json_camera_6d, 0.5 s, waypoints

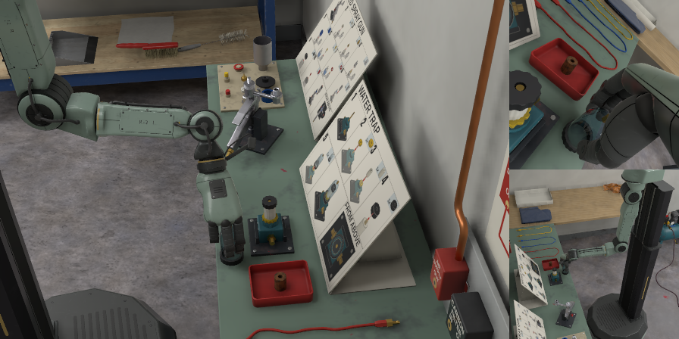R -54 155 1625, 3 76 65, 20 63 -75, 42, tips 19 25 148, 30 86 150, 8 87 150, -14 49 77. Camera 1226, -3 -76 -65
{"arm": {"position": [-0.054, 0.155, 1.625], "rotation": [0.979, -0.153, 0.133, 0.201, 0.630, -0.750], "gripper": 0.042, "thumb": [0.019, 0.025, 0.148], "index": [0.030, 0.086, 0.150], "middle": [0.008, 0.087, 0.150], "ring": [-0.014, 0.049, 0.077]}}

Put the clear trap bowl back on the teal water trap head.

{"arm": {"position": [-0.055, 0.141, 1.613], "rotation": [0.890, -0.315, 0.330, 0.456, 0.566, -0.687], "gripper": 0.026, "thumb": [0.021, 0.045, 0.144], "index": [0.029, 0.076, 0.148], "middle": [0.008, 0.077, 0.147], "ring": [-0.014, 0.050, 0.071]}}
